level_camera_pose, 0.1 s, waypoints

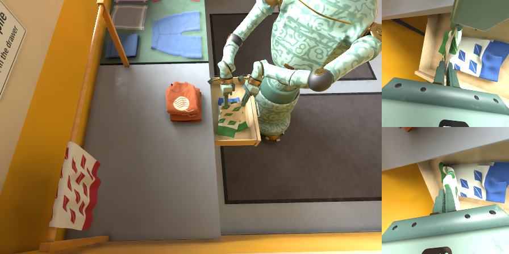R 185 1049 617, 6 84 -55, -1 55 84, 3. L 280 1049 616, -33 79 -53, -3 55 84, 7. Base. Camera 1896, -1 91 41, 100 1 0
R546762404506584445499555584003 L570762404467579447497555584007 B500500500

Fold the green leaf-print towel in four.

R546767409506584446498554584000 L570767411466578448497554584007
